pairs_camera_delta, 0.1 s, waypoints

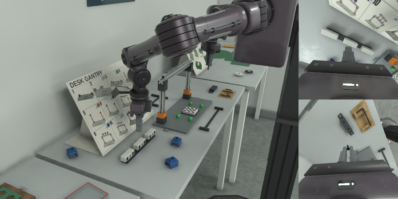R 339 -204 1651, -2 92 40, 53 35 -77, 9. L -38 109 1098, -1 92 39, 13 -38 91, 0. Base. Camera 1399, 2 -92 -39

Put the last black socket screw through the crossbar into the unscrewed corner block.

R: position x=-48 y=-37 z=-65 rotation rx=+0.0 ry=-22.1 rz=-9.5 grip=-9 | L: position x=+0 y=+0 z=-1 rotation rx=+0.1 ry=+0.3 rz=+0.2 | base forward=+0 left=+0 turn_left=+0.0
